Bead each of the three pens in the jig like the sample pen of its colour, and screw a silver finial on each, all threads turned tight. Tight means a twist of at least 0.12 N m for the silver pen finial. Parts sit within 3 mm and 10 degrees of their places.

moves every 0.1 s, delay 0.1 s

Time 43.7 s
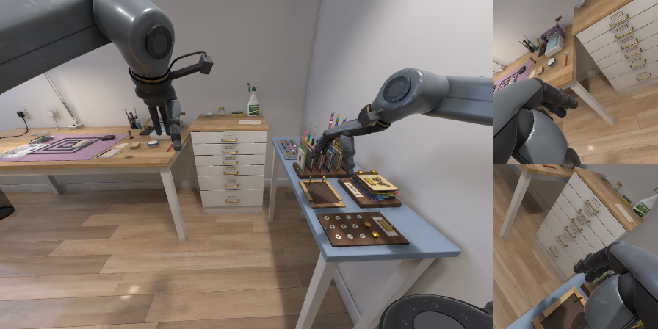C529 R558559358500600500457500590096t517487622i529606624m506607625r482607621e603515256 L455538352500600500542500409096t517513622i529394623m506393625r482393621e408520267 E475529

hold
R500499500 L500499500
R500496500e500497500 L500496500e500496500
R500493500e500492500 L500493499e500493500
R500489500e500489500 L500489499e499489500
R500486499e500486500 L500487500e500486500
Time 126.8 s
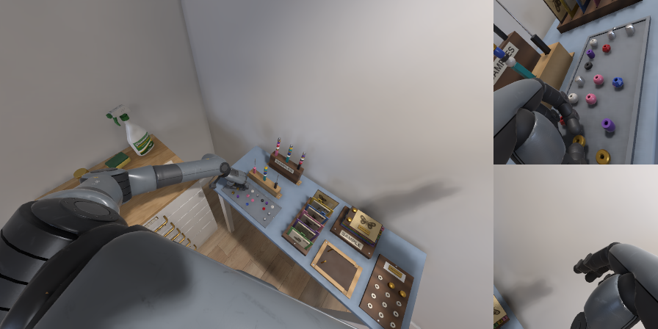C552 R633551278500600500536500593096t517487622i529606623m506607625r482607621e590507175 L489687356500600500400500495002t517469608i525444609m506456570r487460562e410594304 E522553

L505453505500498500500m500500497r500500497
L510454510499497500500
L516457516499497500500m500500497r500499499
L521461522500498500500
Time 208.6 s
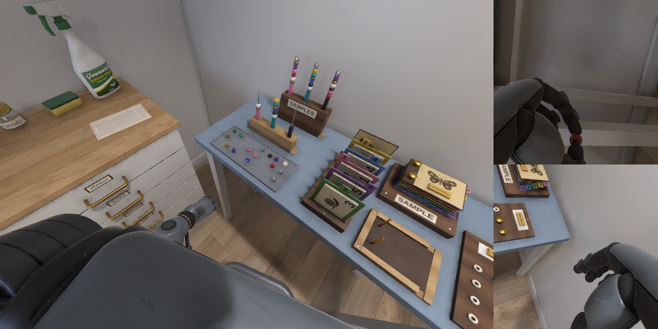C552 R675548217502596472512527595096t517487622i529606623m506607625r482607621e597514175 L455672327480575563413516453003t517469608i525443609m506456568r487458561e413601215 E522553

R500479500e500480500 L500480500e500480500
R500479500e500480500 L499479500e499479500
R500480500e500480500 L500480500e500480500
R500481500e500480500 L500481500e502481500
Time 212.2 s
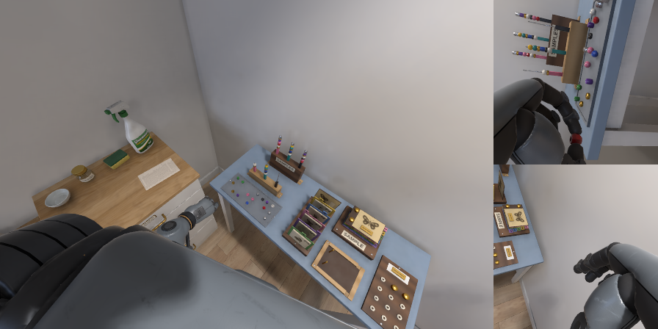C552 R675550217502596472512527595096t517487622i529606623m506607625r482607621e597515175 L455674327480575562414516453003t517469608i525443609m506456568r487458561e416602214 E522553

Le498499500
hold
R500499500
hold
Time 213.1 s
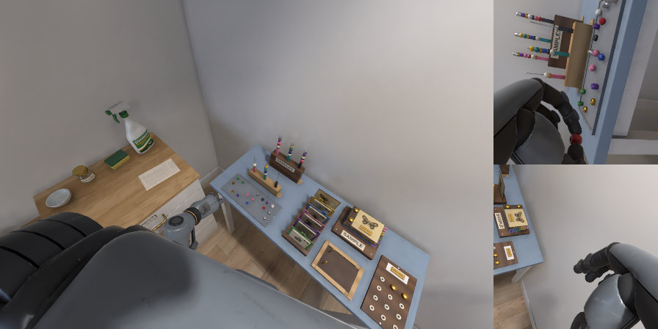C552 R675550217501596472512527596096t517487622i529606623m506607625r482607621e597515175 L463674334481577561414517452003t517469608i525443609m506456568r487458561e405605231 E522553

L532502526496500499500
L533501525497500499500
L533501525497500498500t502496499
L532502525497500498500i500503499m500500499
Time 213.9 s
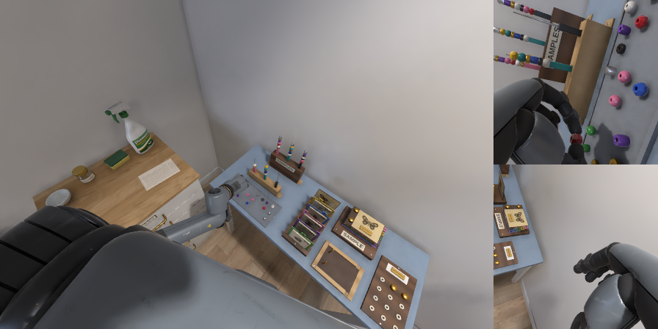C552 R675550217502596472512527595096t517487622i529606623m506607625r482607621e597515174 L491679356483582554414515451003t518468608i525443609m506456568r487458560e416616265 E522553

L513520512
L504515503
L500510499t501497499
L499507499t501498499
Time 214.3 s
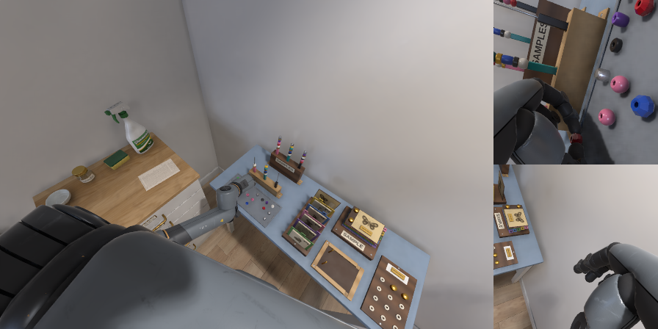C552 R675550217502596472512527595096t517487622i529606623m506607625r482607621e597515174 L495688360483582554414515451003t518468608i525443609m506456568r487458560e423620266 E522553

L499504500m500500501r500500501
Lt501497499
L500501500499500500500i500502499
hold
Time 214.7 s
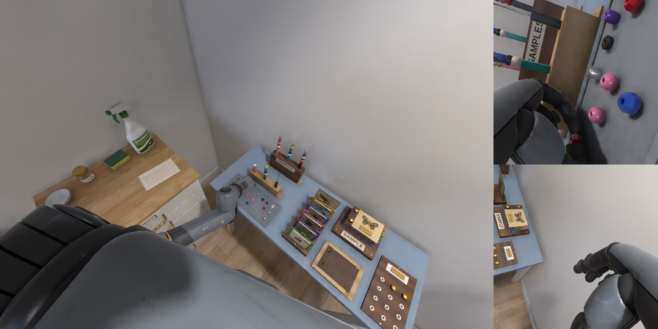C552 R675550217502596472512527595096t517487622i529606623m506607625r482607621e597515175 L496689360484582554414516451003t518469608i525443609m506456568r487458561e424620266 E522553

hold
L499501500t501498499
Lt500499500i500501500
Lt500501500i500499500
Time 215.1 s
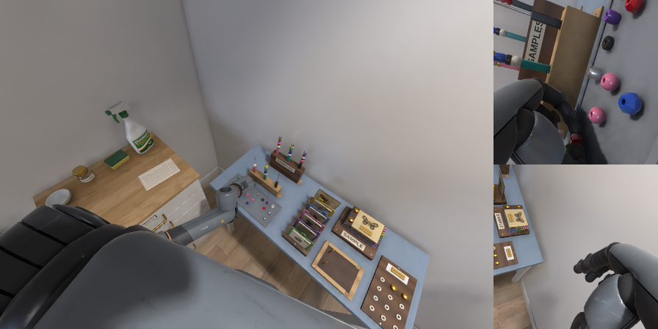C552 R675550217502596472512527595096t517487622i529606623m506607625r482607621e597515175 L496689360484583554414515451003t517469608i525443609m506456568r487458561e424620266 E522553

Lt500502500
Lt500502500i500498500
Lt500503500i500497500
Lt501506500i501492500m500500501r500500501
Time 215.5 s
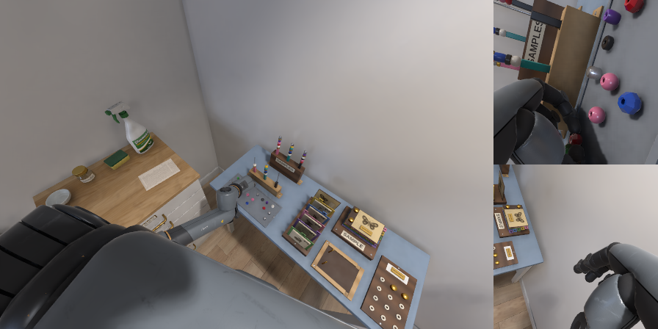C552 R675550217502596472512527595096t517487622i529606623m506607625r482607621e597515175 L496689360484583554414515451006t517471607i525441608m506456568r487458561e424620266 E522553

Li501491500m500500504r500501503
Lt501505501m500500505r500501504
Li500499500m500500504r500501504
hold
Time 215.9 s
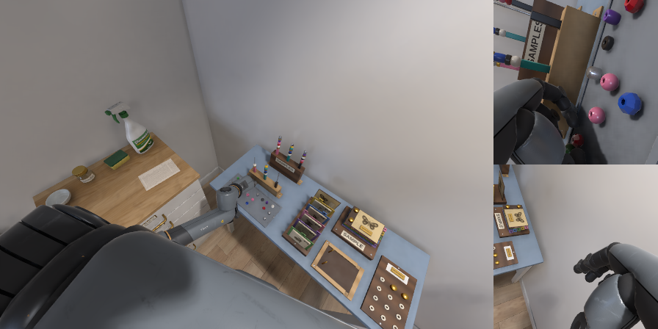C552 R675550217502596472512527595096t517487622i529606623m506607625r482607621e597515175 L496689360484583554414515451014t517475607i526434608m506456574r487460565e423620266 E522553

Lm500500501r500500502
L499501500m500500501
Lt501501501
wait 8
Lt501501502
hold
L499500500
L499492501
L499484501t501502500
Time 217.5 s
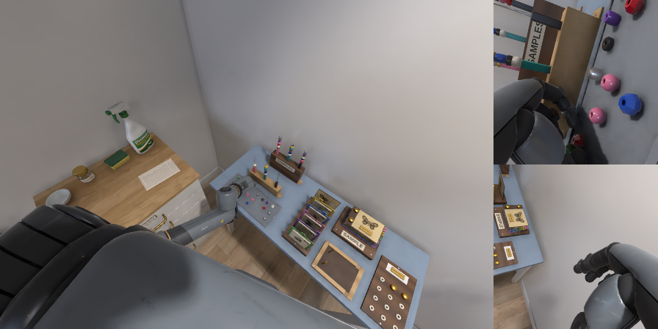C552 R675550217502596472512527595096t517487622i529606623m506607625r482607621e597515175 L495688360483583554414515451013t518475609i526434608m506456575r487460567e422619267 E522553

L500485502494500498500t500499499i500500501
L500493501488501496500t499497499
L500497501485501496500
L500498501484501496500
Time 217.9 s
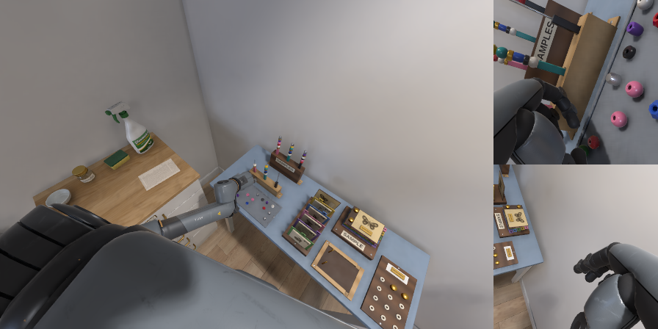C552 R675550217502596472512527595096t517487622i529606623m506607625r482607621e597515175 L496684360488590542415512449012t517473608i526434609m506456575r487460567e415614277 E522553

L500498501484501496500
L499498501484501495500
L500498500484501495500
L499498500484501495500
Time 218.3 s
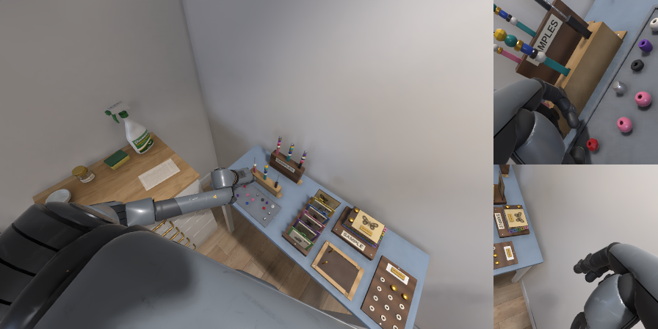C552 R675550217502596472512527595096t517487622i529606623m506607625r482607621e597515175 L496683359494598520414505449011t517473608i526434609m506456575r487460567e410605290 E522553

L500498501484501496500
L500498501485501496500
L499498501491500497500
L499499500
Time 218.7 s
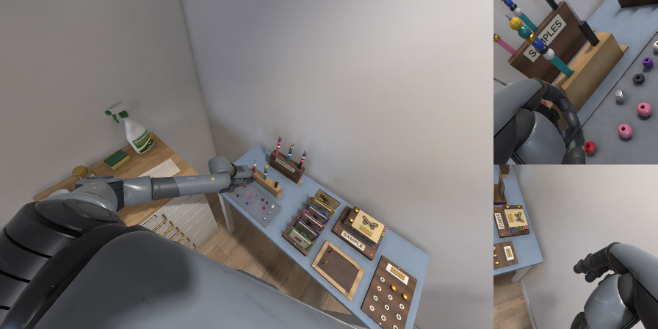C552 R675550217502596472512527595096t517487622i529606623m506607625r482607621e597515174 L496683359500600501414500449011t517473608i526434609m506456575r487460567e409596300 E522553

L500500499499500500500
hold
hold
hold
hold
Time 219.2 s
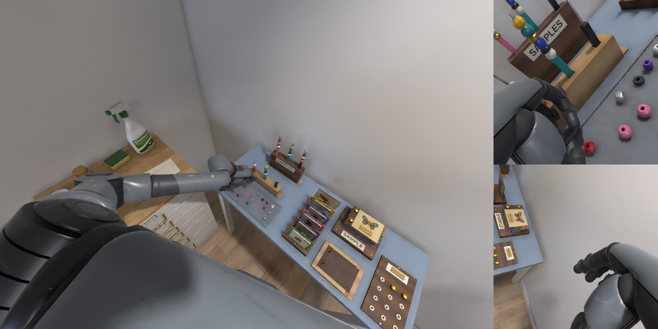C552 R675550217502596472512527595096t517487622i529606623m506607625r482607621e597515175 L496683359500600500414500449011t517473608i526434609m506456575r487460567e409596301 E522553

hold
L500500500
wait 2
L500506500
L500512499
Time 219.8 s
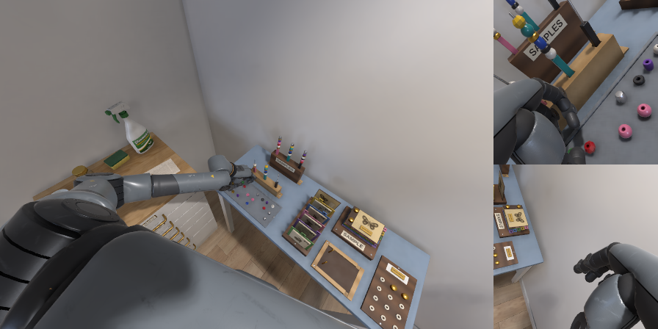C552 R675550217502596472512527595096t517487622i529606623m506607625r482607621e597515175 L496683359500600500414500449011t517473608i526434609m506456575r487460567e410596301 E522553

L500515499
L500515500
L499512500
L500507500
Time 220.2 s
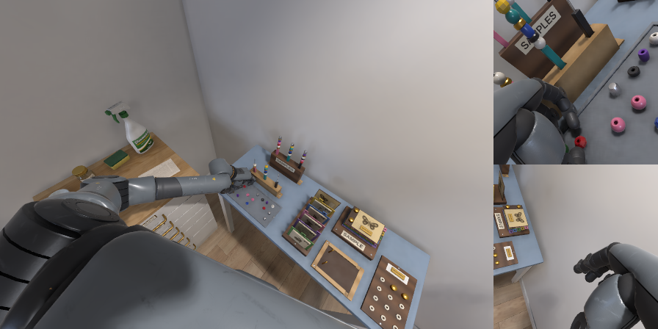C552 R675550217502596472512527595096t517487622i529606623m506607625r482607621e597515175 L496689359500600500414500450011t517473608i526434609m506456575r487460567e412599300 E522553

L500503500
hold
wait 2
Lt500497500i499505500
hold
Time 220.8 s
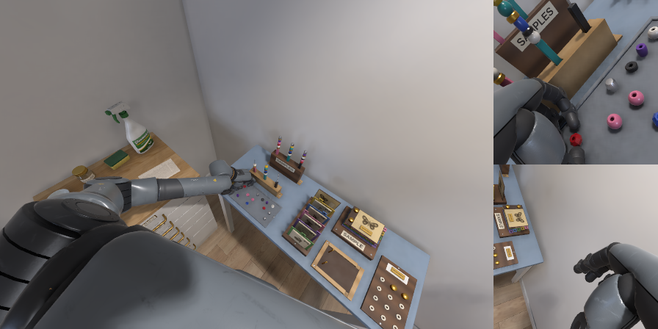C552 R675550217502596472512527595096t517487622i529606623m506607625r482607621e597515175 L496690359500600500414500450011t517472608i526435609m506456575r487460567e412599300 E522553

Lt500497500i499505500
Lt500498500i499505500
Lt500498500i499505500
Lt500498500i499505500
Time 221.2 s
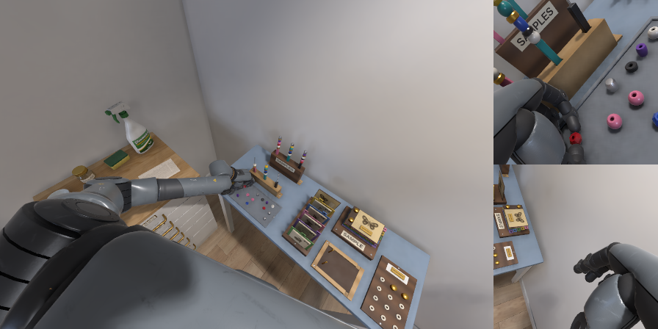C552 R675550217502596472512527595096t517487622i529606623m506607625r482607621e597515175 L496690359500600500414500450004t517469608i525442609m506456575r487460567e412599300 E522553

Lt500501499i500501499
Lt501498499i500502498m500500497r500500497
L499499500
L500494500500502500500t501496499i500503499m500500497r500500497e496493505
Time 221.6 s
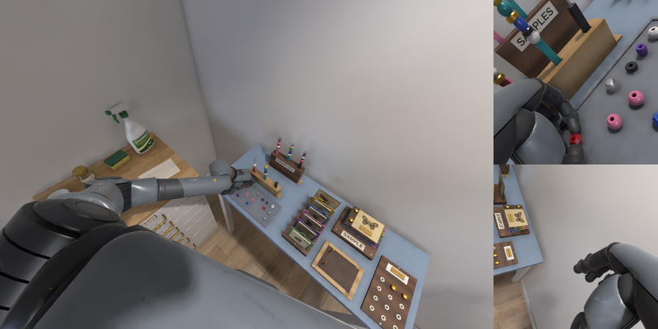C552 R675550217502596472512527595096t517487622i529606623m506607625r482607621e597515175 L496690359500600500414500449003t517469607i525443608m506456573r487460565e412599300 E522553

L500481500500504500500i500504499m500500497r500500497e492483511
L501464500500507500500m500500497r500500497
L501454501500509500500t501496499m500500497r500500497
L501452501500510500500m500500497r500500497
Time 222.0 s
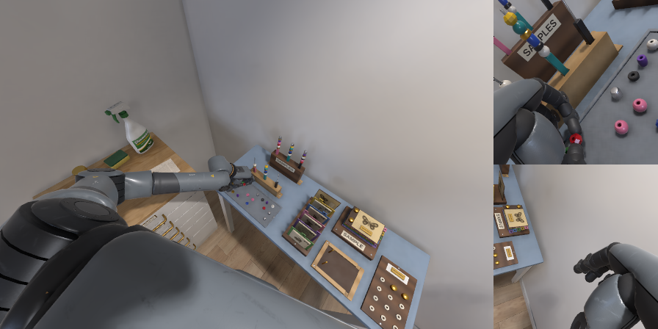C552 R675550217502596472512527595096t517487622i529606623m506607625r482607621e597515174 L496679359500600500410500456003t517469607i525444609m506456569r487460561e407588306 E522553

L503452504500511500500m500500497r500499498
L507453509499511500500
L513457516499510500500
L518462523499510500500
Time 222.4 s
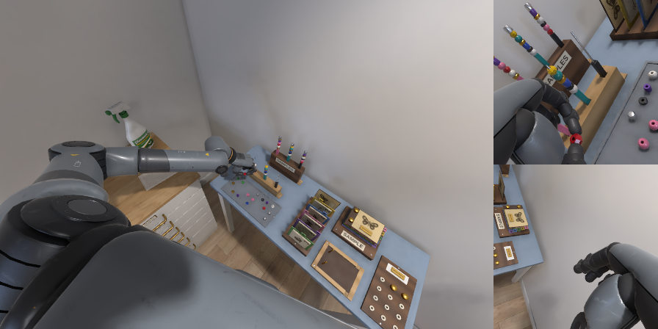C552 R675550217502596472512527595096t517487622i529606623m506607625r482607621e597515175 L498659362500600500404500471003t517469608i525444609m506456566r487459559e406574313 E522553

L521468529499510500500
L524473533500510500500
L520481526500508500500
L510491512
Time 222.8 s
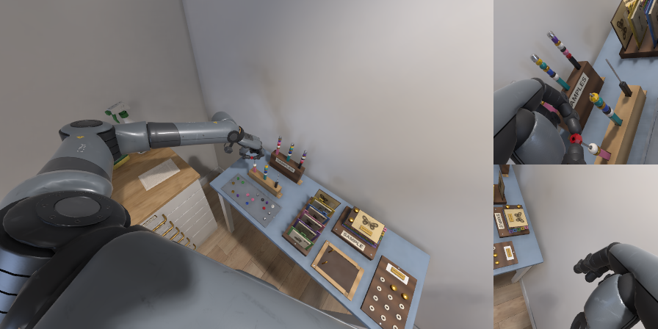C552 R675550217502596472512527595096t517487622i529606623m506607625r482607621e597515174 L507646374500600500401500485003t517469608i525444609m506456566r487459559e416571322 E522553

L502497503500501500500
hold
hold
L496507495
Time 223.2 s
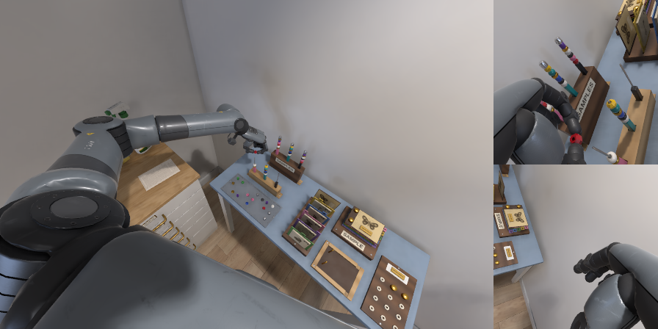C552 R675550217502596472512527595096t517487622i529606623m506607625r482607621e597515175 L509645376500600500401500487003t517469608i525444609m506456566r487459559e418571322 E522553

L493513492
L496512495501500501500
L501506500501500500500
L503505502
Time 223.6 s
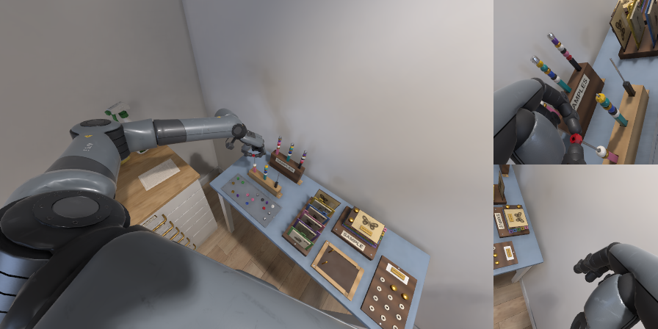C552 R675550217502596472512527595096t517487622i529606623m506607625r482607621e597515174 L507649374500600501401500487003t517469608i525444609m506456566r487459559e416573321 E522553

L502506502
L501507501
L500510500
L501522499
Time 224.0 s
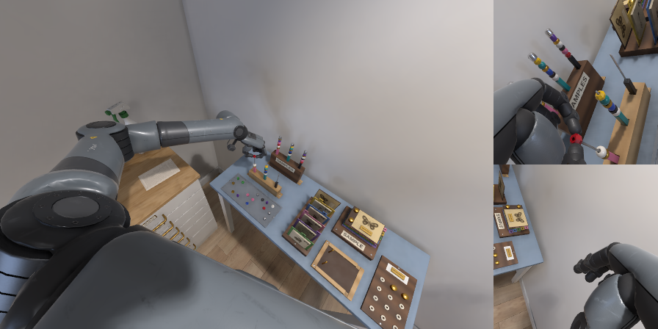C552 R675550217502596472512527595096t517487622i529606623m506607625r482607621e597515174 L508652375500600500401500487003t517469608i525444609m506456566r487459559e418575321 E522553

L502531500
L502526500
L501513500
L500505500
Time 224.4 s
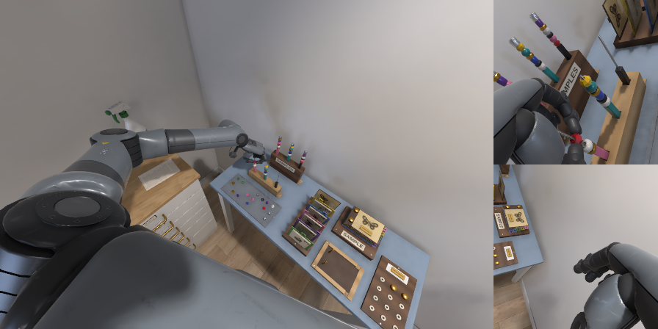C552 R675550217502596472512527595096t517487622i529606623m506607625r482607621e597515174 L508662374500600500401500487003t517469608i525444609m506456566r487459559e421580321 E522553

hold
hold
hold
Lt500497499i500503499r500499499
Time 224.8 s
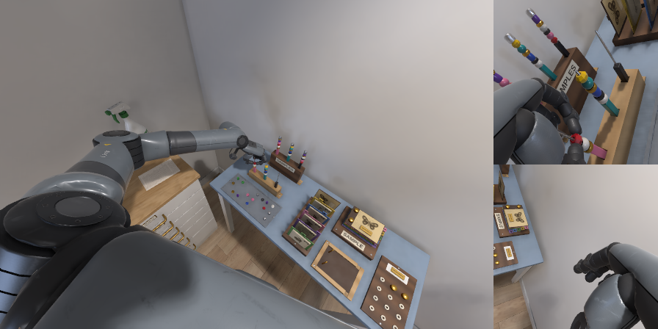C552 R675550217502596472512527595096t517487622i529606623m506607625r482607621e597515175 L508663375500600500401500487003t517469608i525444609m506456566r487459559e422580321 E522553

Lt500499500i500501500r500499500
Lt500501500i500499500r500501500
Lt500502500r500501501
Li500498500
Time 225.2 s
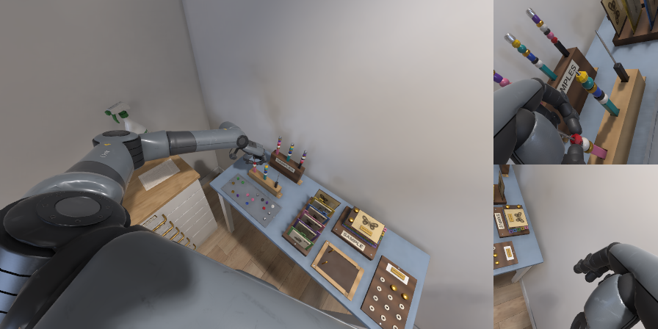C552 R675550217502596472512527595096t517487622i529606623m506607625r482607621e597515174 L508663375500600500401500487004t517470608i525443609m506456566r487459559e422580321 E522553

Lt500503500i500497500
Lt501505500i501493500m500500501r500500501
Lt501503500m500500505r500501504
Lt501500500m500500506r500501505
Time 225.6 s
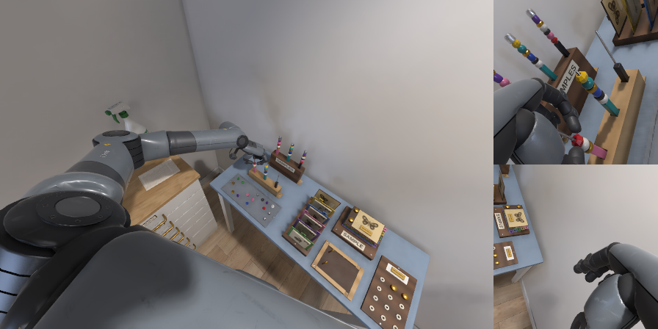C552 R675550217502596472512527595096t517487622i529606623m506607625r482607621e597515174 L508663375500600500401500487011t517474608i525437609m506456566r487459560e422580321 E522553

Lm500500506r500500505
L500496500500499500500m500500504
L499480498500495500500t500499500r500500502
L498466495500491500500
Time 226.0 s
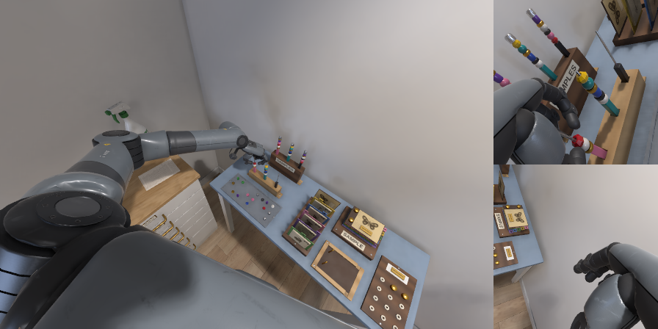C552 R675550217502596472512527595096t517487622i529606623m506607625r482607621e597515174 L508661374500600500401500486011t518473608i526435609m506456574r487459565e420578320 E522553

L494470483500490500500m500500501r500500501
L490485469500489500500
L487504463500489500500
L488519463500489500500
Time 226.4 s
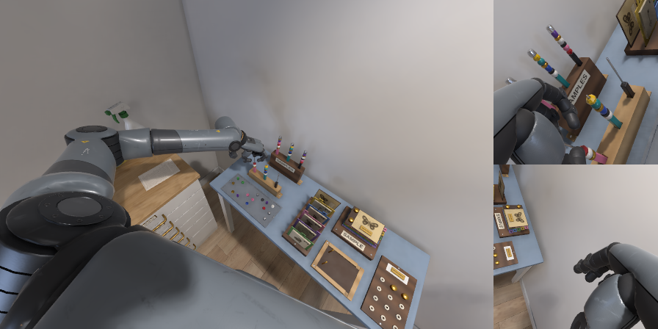C552 R675550217501596472512527595096t517487622i529606623m506607625r482607621e597515175 L505651366500600501405500470011t518473608i526435609m506456575r487460566e408575315 E522553

L489530465499489500500
L491534469499489500500
L493538476500489500500
L494541482500489500500
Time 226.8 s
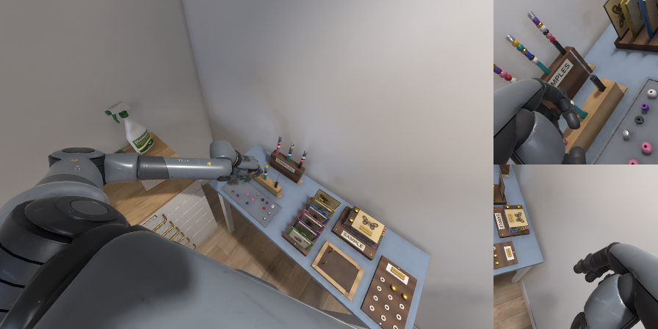C552 R675550217502596472512527595096t517487622i529606623m506607625r482607621e597515174 L501664351499600500411499455011t518473608i526435609m506456575r487459566e403587303 E522553

L496544490500489500500
L498543495501490500500
L499527498501494500500
L499509500
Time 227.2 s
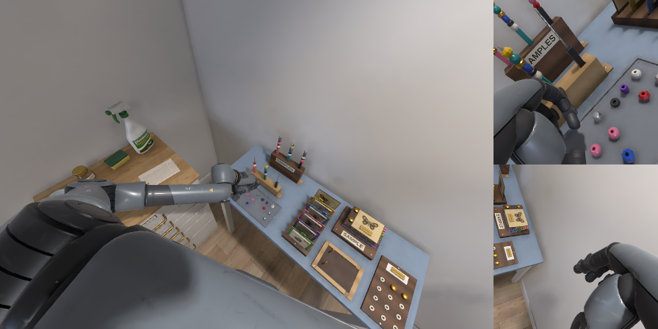C552 R675550217502596472512527595096t517487622i529606623m506607625r482607621e597515175 L500682347499600500419499441011t518473608i526435609m506456575r487459566e407600294 E522553

hold
L500500500500500500500
L500501500
L500506500
L500511501
